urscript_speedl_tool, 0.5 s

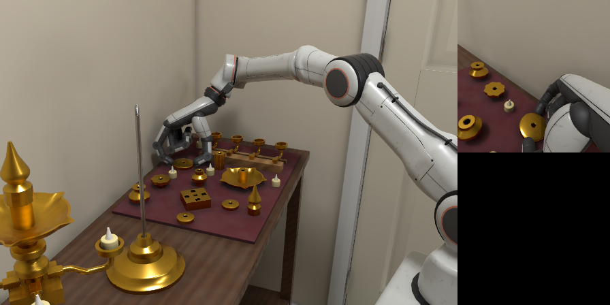R -111 592 1210, -1 93 -38, -100 0 1, 31, tips 23 30 159, 22 102 161, 9 63 89, -14 60 80, -31 60 72. Base. Camera 1345, 1 42 91, 100 -2 0

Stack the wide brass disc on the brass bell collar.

speedl(in_tool([0.191, 0.014, -0.081, 0.00, -0.01, 0.02]), a=5)
rq_move(229)
set_thumb([0.001, 0.001, -0.004])
set_index([0.001, -0.001, -0.002])
set_middle([0.000, 0.000, 0.000])
set_ring([0.000, 0.000, 0.000])
set_little([0.000, 0.000, 0.000])
set_base([0.000, 0.000, 0.000])
